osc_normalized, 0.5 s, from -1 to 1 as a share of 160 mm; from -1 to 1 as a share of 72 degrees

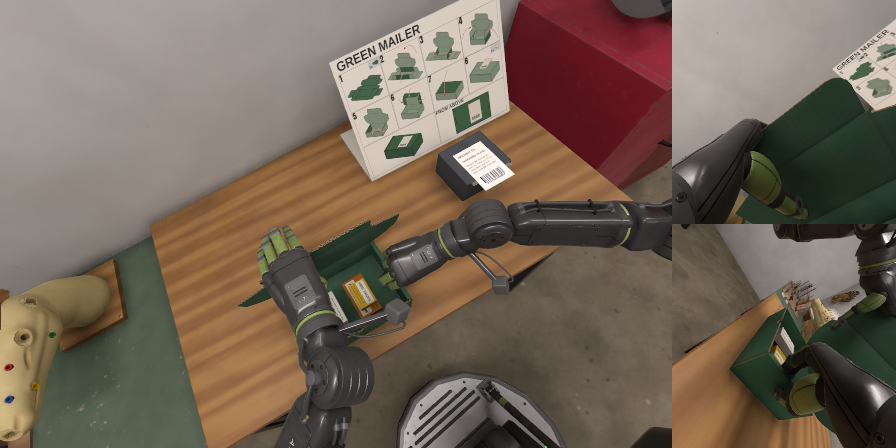R 466 -62 57, 41 20 -89, 5 97 24, 3, tips 16 39 123, 25 57 125, 10 57 125, -10 43 56, -22 42 51. L 545 76 210, 60 -8 -79, -78 11 -61, 96, tips 15 13 123, 21 -104 125, 4 -106 125, -13 -107 122, -27 -98 105. Base. Camera 291 74 729, 46 -15 -88, -58 -80 -17

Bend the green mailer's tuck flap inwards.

[-0.007, 0.001, 0.004, 0.000, 0.000, 0.000, 1.00, 0.000, 0.000, 0.000, 0.000, 0.000, 0.000, 0.000, 0.000, 0.000, 0.000, 0.000, 0.000, 0.000, 0.000, 0.000, -0.076, 0.012, -0.076, -0.027, -0.175, 0.000, -1.00, 0.000, 0.000, 0.000, 0.000, 0.000, 0.000, 0.000, 0.000, 0.000, 0.000, 0.000, 0.000, 0.003, 0.006, 0.003, 0.000, 0.000, 0.000]
